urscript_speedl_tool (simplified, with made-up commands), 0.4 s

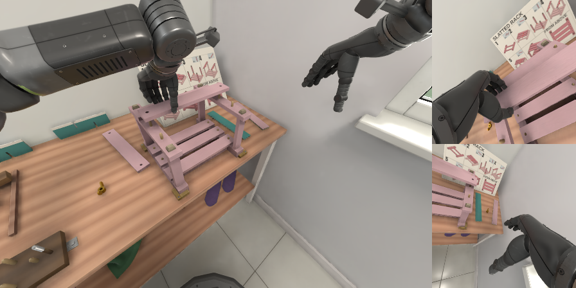R 257 175 350, 0 100 0, -17 0 99, 96, tips 15 -12 123, 21 106 124, 4 106 125, -13 107 122, -28 104 102. L -128 241 399, -2 100 3, 62 4 -79, 44, tips 14 -16 124, 22 -75 125, 4 -75 125, -13 -75 121, -27 -72 110. Base. Camera 1263, 2 71 70, 100 -3 0

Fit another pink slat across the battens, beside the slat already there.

right: speedl(in_tool([0.000, 0.000, 0.000, 0.00, 0.00, 0.00]), a=5)
right: rq_move(0)
right: set_thumb([0.000, 0.000, 0.000])
right: set_index([0.000, 0.000, 0.000])
right: set_middle([0.000, 0.000, 0.000])
right: set_ring([0.000, 0.000, 0.000])
right: set_little([0.000, 0.000, 0.000])
left: speedl(in_tool([-0.004, -0.001, 0.001, 0.02, 0.01, -0.02]), a=5)
left: rq_move(178)
left: set_thumb([0.000, 0.000, 0.000])
left: set_index([0.000, 0.000, 0.000])
left: set_middle([0.000, 0.000, 0.000])
left: set_ring([0.000, 0.000, 0.000])
left: set_little([0.000, 0.000, 0.000])
set_base([0.000, 0.000, 0.000])
